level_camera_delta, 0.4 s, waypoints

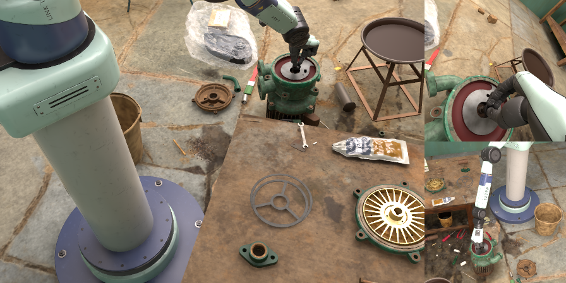R 221 856 1032, -3 100 -1, 57 3 82, 3, tips 15 38 124, 24 54 125, 6 57 127, -10 40 66, -22 39 59. Camera 1187, -5 77 64, 100 6 0

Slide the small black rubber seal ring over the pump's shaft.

R497498499500515500501t500500500i500500500m500499499r500500500l500500500
